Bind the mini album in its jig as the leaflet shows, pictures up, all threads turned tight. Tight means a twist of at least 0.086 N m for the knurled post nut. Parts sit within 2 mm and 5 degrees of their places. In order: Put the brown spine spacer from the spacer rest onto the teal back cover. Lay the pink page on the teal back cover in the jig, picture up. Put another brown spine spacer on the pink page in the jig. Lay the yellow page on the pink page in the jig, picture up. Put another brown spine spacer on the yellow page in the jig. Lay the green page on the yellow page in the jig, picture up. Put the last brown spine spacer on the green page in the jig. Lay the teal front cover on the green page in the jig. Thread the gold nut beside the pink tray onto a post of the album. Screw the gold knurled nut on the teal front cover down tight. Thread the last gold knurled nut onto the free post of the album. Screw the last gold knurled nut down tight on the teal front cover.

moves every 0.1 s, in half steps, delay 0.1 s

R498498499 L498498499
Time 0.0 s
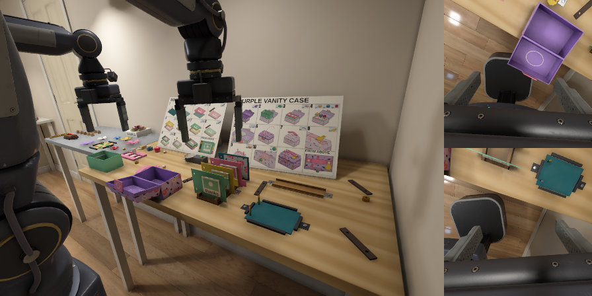C519 R493530364500600500598500482110e457454297 L413530407500600500598500482110e351460360

B503498495
B511491483
B521482468
B531474453
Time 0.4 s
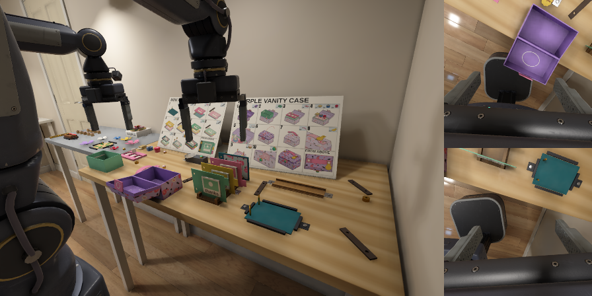C519 R500530362500600500597500477110e462454297 L422529409500600500597500477110e359460365

L504502501 B538469442
B543464433
B543462432
B542462432
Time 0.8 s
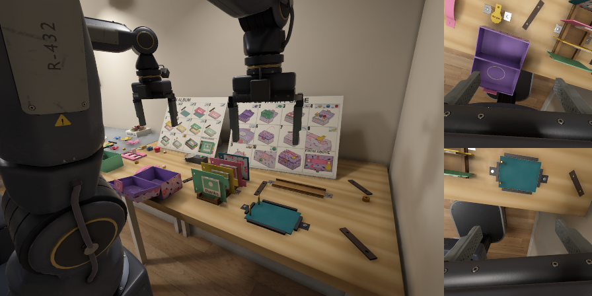C519 R529530352500600500591500459110e478454295 L460530413500600500591500459110e390460382

B538467440
R493496496 B532473449
B524481463
B514489478
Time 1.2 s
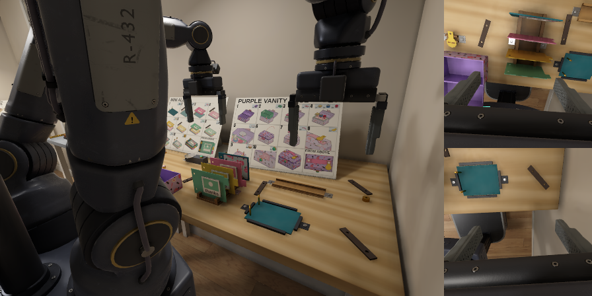C519 R550530340499600500584500445110e490454291 L492530410500600500584500446110e416460390

hold
hold
hold
hold
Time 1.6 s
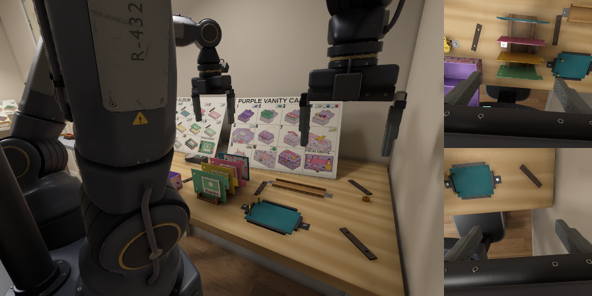C519 R550530338500600500583500444110e491454291 L493530410500600500583500445110e418460391

hold
hold
hold
R486514525500516500494 L493498502500520500500
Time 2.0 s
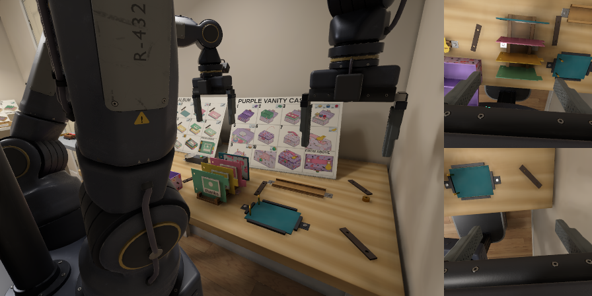C519 R551530338500600500583500444110e491454291 L494530410500600500583500445110e419460391

R477532554500534500500 L490498505500540500500
R472546576500546500500 L488500508500556500500
R469548582500550500500 L486500507500562500500
R465552586500554500500 L485498505500566500500
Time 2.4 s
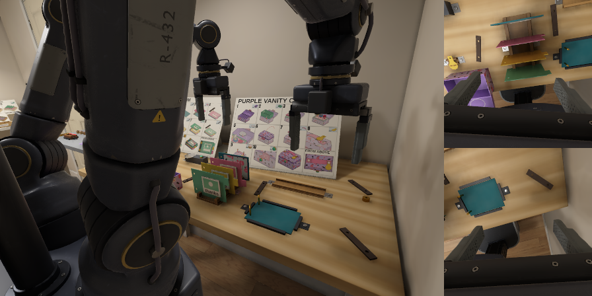C519 R546539353499600500562500422104e498455297 L492530411500600500557500418110e416460394

R465552586501554498500 L483498507500566500500
R464552585501554498500 L485498508500566500500
R464552588501554498500 L485498508500566500500
R465550586501554498500 L485498508498566499500
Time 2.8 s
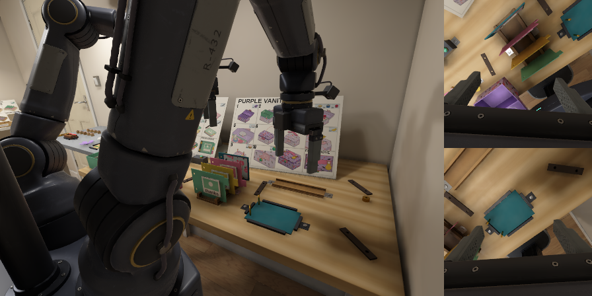C519 R539551372500600500527500404104e507458309 L489530413500600500511500401110e413460397

R467552588502556501500 L485498508498568499500
R467552585502556501500 L485498505500566500500
R467552588501556498500 L485500505500564500500
R467552585501554498500 L486500507500556500500
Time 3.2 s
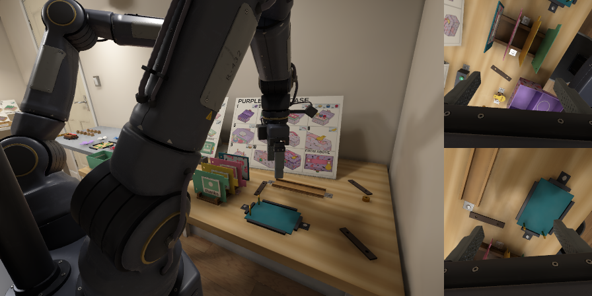C519 R532563391500600500485500401104e513463328 L487530415500600500462500408110e410461401

R467550585500554500500 L490498505500544500500
R473544572500546500500 L494498500500524500500
R477534554501536498500
R485516529503520500500
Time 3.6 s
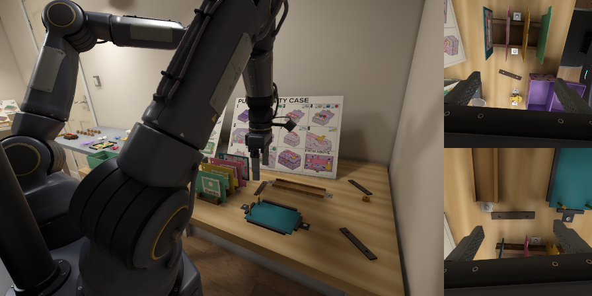C519 R526573407500600499453499412104e512469344 L486530415500600500443500418110e409461402

hold
R500498500
hold
hold
hold
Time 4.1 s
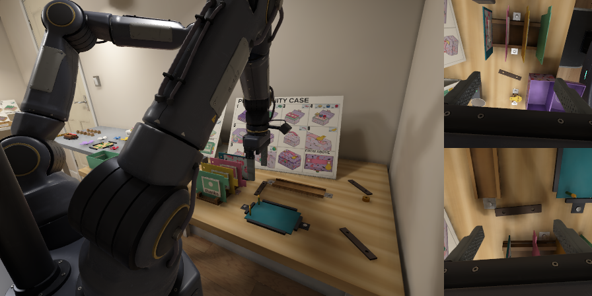C519 R526574408500600500451500413104e512469346 L486530415500600500444500417110e409461402

hold
R498496496 L497498497
hold
hold
hold
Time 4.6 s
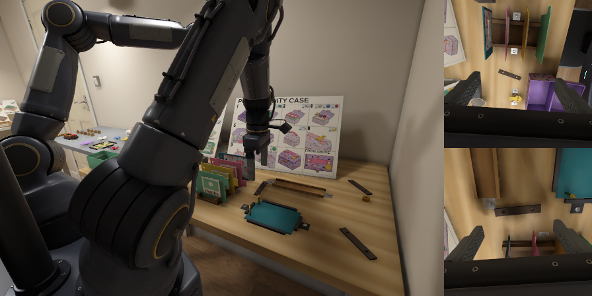C519 R526573408500600500451500413104e512469345 L485530415500600500444500417110e409461402

R497524500500500500497
R497548500
R498556499498502499500
R498548499
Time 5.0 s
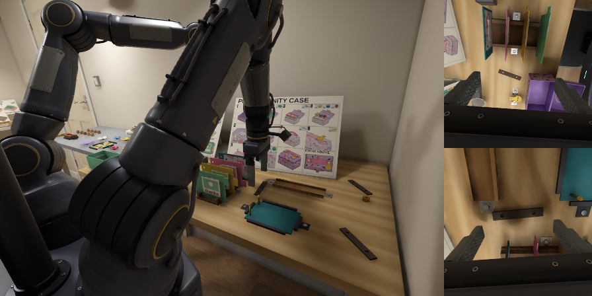C519 R526582408500600500450500413101e513472349 L485530415500600500444500417110e409461402

R496538499
R498528499
R498514499
hold
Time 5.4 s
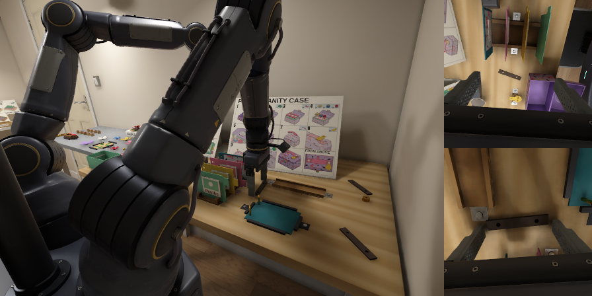C519 R526588408500600499450500413101e514475353 L485530415500600500444500417110e409461402

hold
R498498499500500500493
hold
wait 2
R498498499500500500493
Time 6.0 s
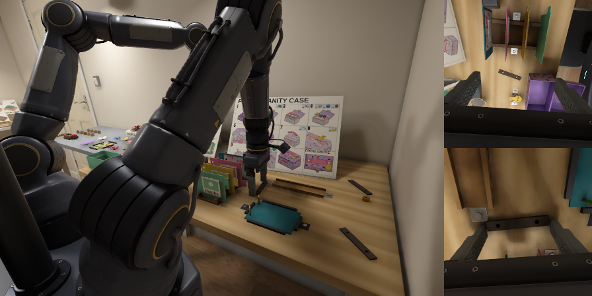C519 R526588408500600500450500413094e514475353 L485530415500600500444500417110e409461402

hold
R498498499500500500493
hold
R498498499501500498493
hold
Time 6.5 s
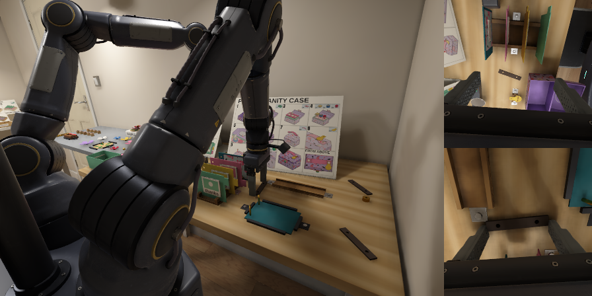C519 R526588408500600500450500413089e514475353 L485530415500600500444500417110e409461402

hold
hold
R497472497
R497446492
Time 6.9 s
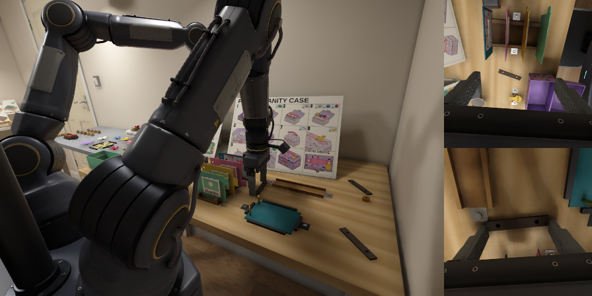C519 R526588408500600500450500414089e514475352 L485530415500600500444500417110e409461402

R489428472500502500500e492464448
R482430447499504502500
R476444427500506500500
R472464416500506500500
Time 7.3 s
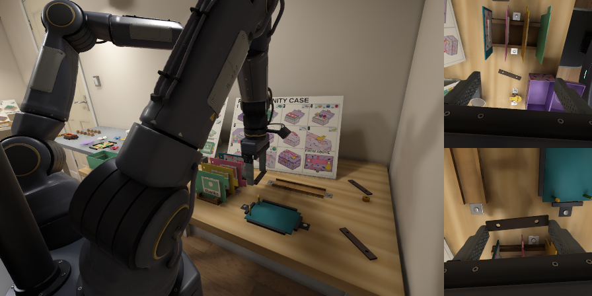C519 R522572398501600500448501415089e510464337 L485530415500600500444500417110e409461402

R472478410498506499500
R472490413497506500500
R480510438
R489526470500502500500
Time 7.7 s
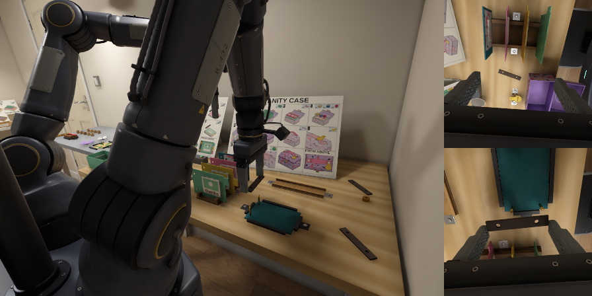C519 R517570381501600500444500417089e506459324 L485530415500600500444500417110e409461402

R495522490
hold
hold
hold
R497508497
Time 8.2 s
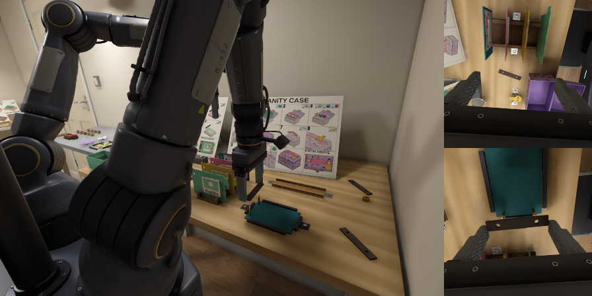C519 R517573380501600500444500417089e506459325 L485530415500600500444500417110e409461402

R494518498500498500500
R496522499
R497520500
R498518499
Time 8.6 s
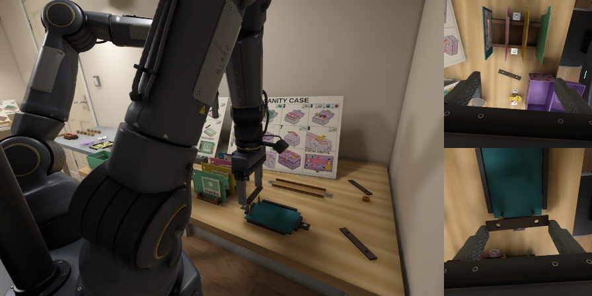C519 R516577380501600500445500417089e507460328 L485530415500600500444500417110e409461402

R498514499
R503514500
R506514500
R496510499
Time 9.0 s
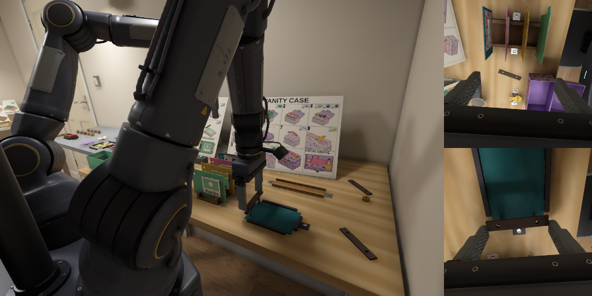C519 R517581380501600500445500417089e508461331 L485530415500600500444500417110e409461402

R487504497
R496502499500500500500
R507502501
R504504501
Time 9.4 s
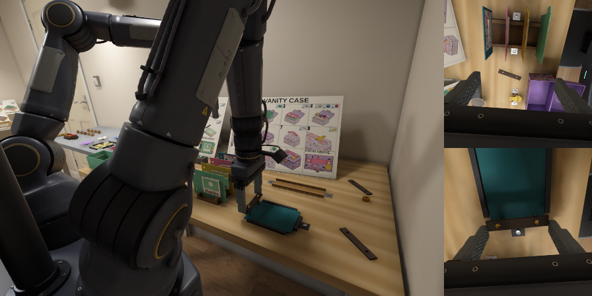C519 R516582380501600500445500417089e509462332 L485530415500600500444500417110e409461402

R496504499
hold
hold
hold
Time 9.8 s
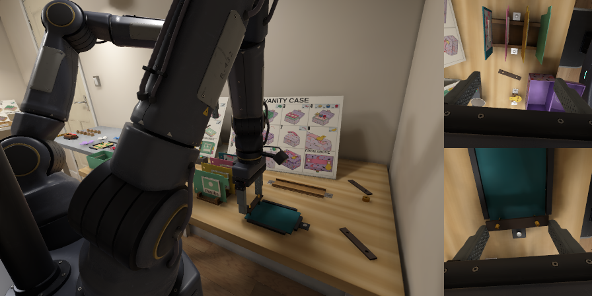C519 R516583380501600500445500417089e509462332 L485530415500600500444500417110e409461402

R498508499
R498518499
R498522499
R498520499
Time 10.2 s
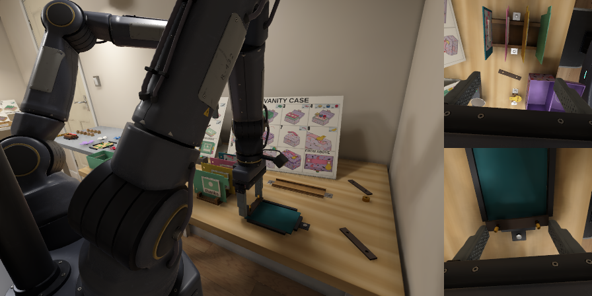C519 R516586380500600500445500417089e509463335 L485530415500600500444500417110e409461402

R498512499
hold
hold
R498502499500500500511
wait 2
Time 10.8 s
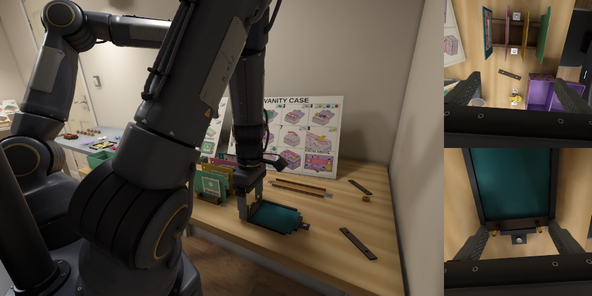C519 R516587380501600500445500417089e510464336 L485530415500600500444500417110e409461402

hold
hold
hold
R497492497 L503508497501500498493
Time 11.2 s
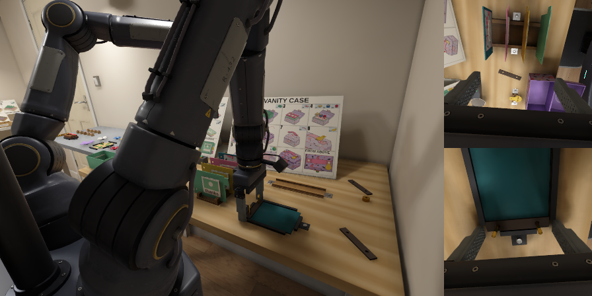C519 R516588380500600500445500417100e510464337 L485530415500600500444500417110e409461402

R498484499 L514530499
R499470502506494500510 L525552498
R499454504517484499500 L534566500500500500493
R499436504525472498500 L538574499
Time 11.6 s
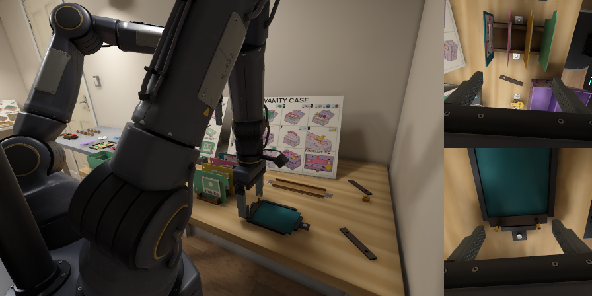C519 R516582380501600505449505414103e509461330 L491540415500600500444500417097e415464404

R499418507534464497500 L539574497500500500493
R498410509537460497500 L535566499
R495408509537460497500 L527552499500500500493
R495418509533464499500 L517532499
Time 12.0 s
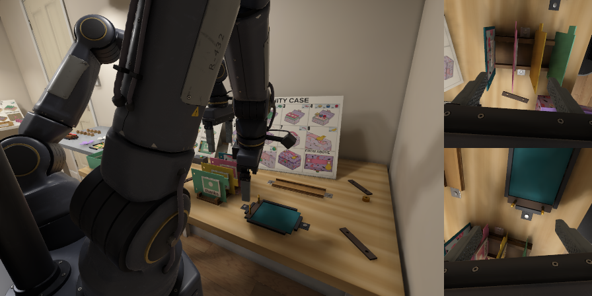C519 R516564382498595530475529408110e503456307 L498554415499600500444499417083e425470406

R495432506527470499500 L506514500501500498493
R496456505518480500500
R496478502508490499500 L497498500500500500493
hold
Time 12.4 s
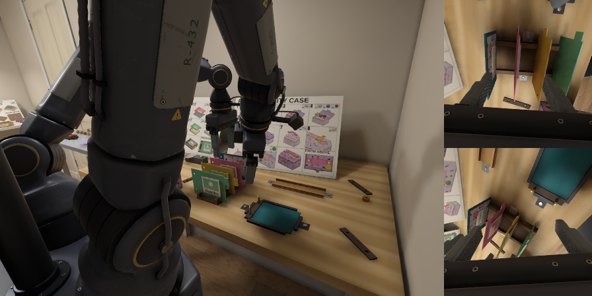C519 R516554383492590543489542410110e498455298 L499556415500600500444500417069e426471406

L498498499498500499493
hold
L496498499501500498493
hold
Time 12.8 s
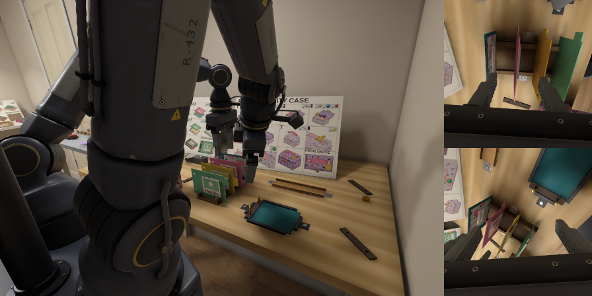C519 R516554383492590543489542410110e498455298 L499556415500600500444500417055e426471406

L498498499500500500493
hold
L497500500500500500493
R497500500
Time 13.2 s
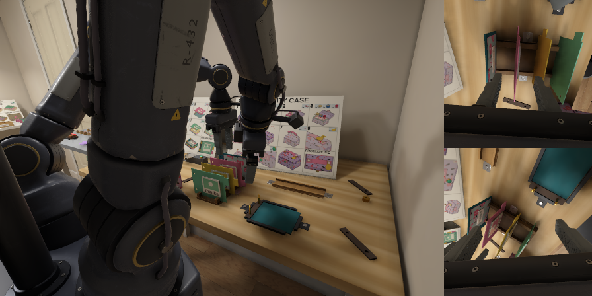C519 R516554383492590543489542410110e498455298 L500556415500600500444500417041e426471406

L497498500500500500493
hold
L498498499500500500493
hold
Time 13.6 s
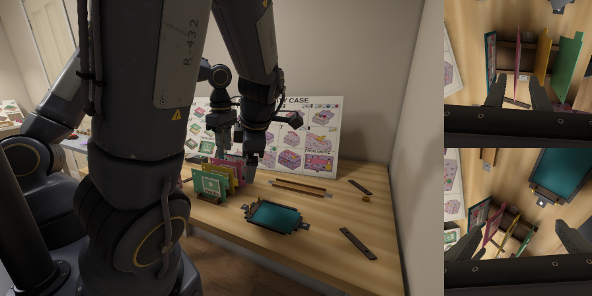C519 R515554383492590543489542410110e498455298 L499556415500600500444500417027e426471406

L498502499500500500495
L497522500
L497542500
R498500499 L497546500
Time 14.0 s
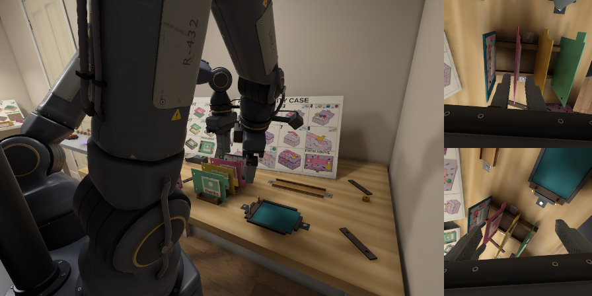C519 R515554383492590543489542410110e498455298 L500561415500600500444500417022e427472407

L497540500
L497522500
hold
hold
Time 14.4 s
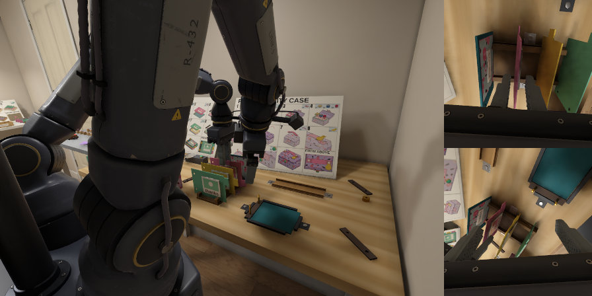C519 R516554383492590543489542410110e498455298 L499567415500600500444500417022e429474408

L498498499500500500493
hold
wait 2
L498500499501500498494
hold
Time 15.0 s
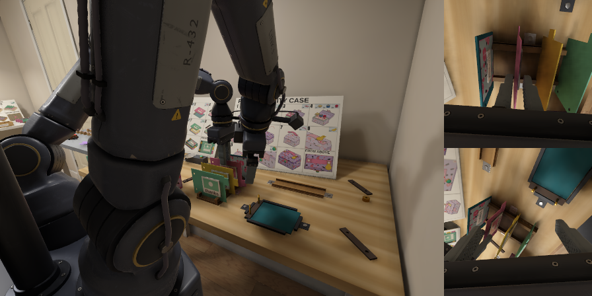C519 R516554383492590543489542410110e498455298 L500567415500600500444500417008e429474408

L496498499500500500497
hold
L496498499500500500497
hold
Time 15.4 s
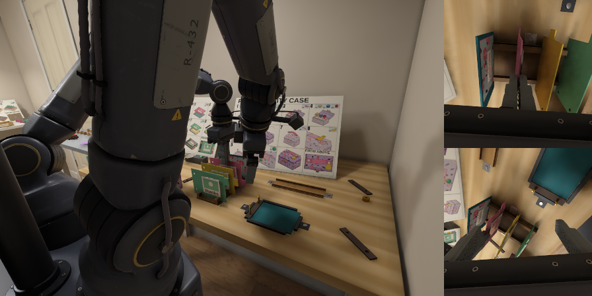C519 R516554383492590543489542410110e498455298 L500567415500600500444501417001e429474408

hold
L497466497
L497430497
L497402497496496502500
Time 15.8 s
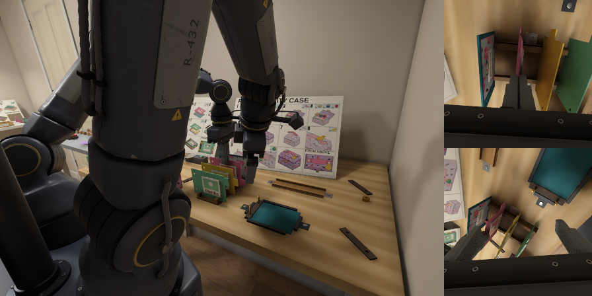C519 R516554383492590543489542410110e498455298 L500562415500600501444501417001e427472407

L497398503490490502500
L501414514477472502500
R496496505503498500500 L503434524466454503500
R483484525511488499500 L503458527461444503500
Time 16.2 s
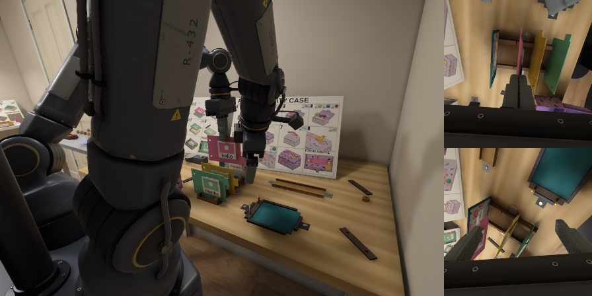C519 R515554383492590543489542410110e498455298 L500543417500599489457490410001e424471408

R468468549520478499500 L505472525459444502500
R457456568528470498500 L506480526459444502500
R449448580535462499500 L508484528459444502500
R447446583538460499500 L508488528461444503500
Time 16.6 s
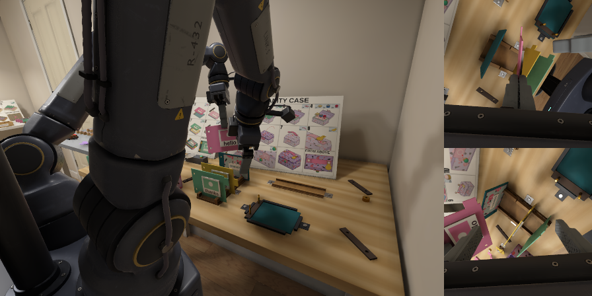C519 R509547394484582555505556417110e500456300 L502537423509592461496462408001e424477416

R448446582538462499500 L508488528459444504500
R455456567531468498500 L508490525466454503500
R466464552525474498500 L507490519474464499500
R481478528514486499500 L503494508486480501500
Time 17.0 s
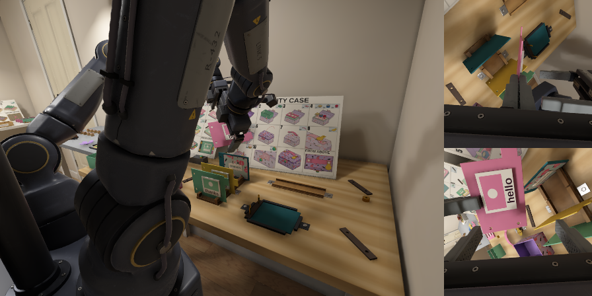C519 R499537411469567567526574438110e505457305 L504535429525579444530439427001e421481423

hold
L498498499500500500500
L497498497
hold
